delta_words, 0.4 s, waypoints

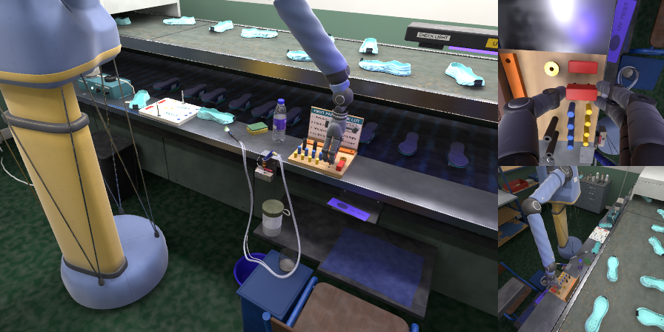R 361 742 1214, -1 100 1, -53 0 -85, 48, tips 0 -36 176, 15 36 178, -15 35 178. Base. Camera 1562, 0 55 83, 100 -1 0

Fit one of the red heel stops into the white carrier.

R left 66 up 56 away 16 tipaway 0 close 15t500510498i500492498m500494498
